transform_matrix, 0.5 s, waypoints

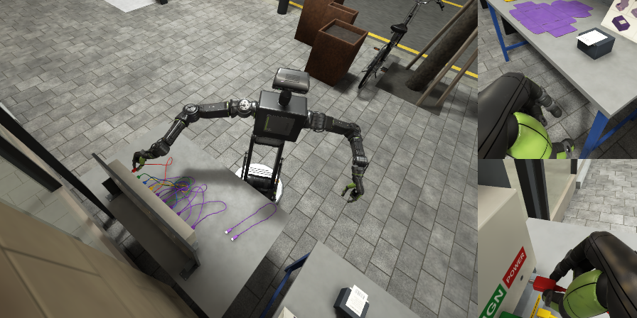R 470 -758 207, 55 -30 -78, -50 -87 -1, 3, tips 16 34 124, 17 60 126, 7 45 62, -10 43 55, -22 42 50. L 397 458 180, 40 -44 -81, -74 -67 0, 18, tips 15 -24 124, 15 -70 125, 7 -43 74, -10 -41 66, -21 -39 59. Base. Camera 1045 -154 1310, -57 -3 -82, -17 98 8
right matrix: 0.674 -0.497 0.546 0.470 -0.395 -0.868 -0.303 -0.758 0.624 -0.011 -0.781 0.207; gripper: 0.003; thumb: 0.016 0.034 0.124; index: 0.017 0.060 0.126; middle: 0.007 0.045 0.062; ring: -0.010 0.043 0.055; little: -0.022 0.042 0.050
left matrix: 0.540 -0.740 0.401 0.397 -0.597 -0.673 -0.437 0.458 0.593 -0.003 -0.805 0.180; gripper: 0.018; thumb: 0.015 -0.024 0.124; index: 0.015 -0.070 0.125; middle: 0.007 -0.043 0.074; ring: -0.010 -0.041 0.066; little: -0.021 -0.039 0.059
base: 0.000 0.000 0.000

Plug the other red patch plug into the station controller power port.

right matrix: 0.676 -0.519 0.522 0.477 -0.421 -0.854 -0.304 -0.763 0.604 -0.014 -0.797 0.207; gripper: 0.000; thumb: 0.017 0.049 0.119; index: 0.019 0.044 0.120; ring: -0.010 0.044 0.055; little: -0.021 0.041 0.051
left matrix: 0.541 -0.740 0.401 0.398 -0.597 -0.673 -0.437 0.458 0.593 -0.003 -0.805 0.180; little: -0.022 -0.039 0.059
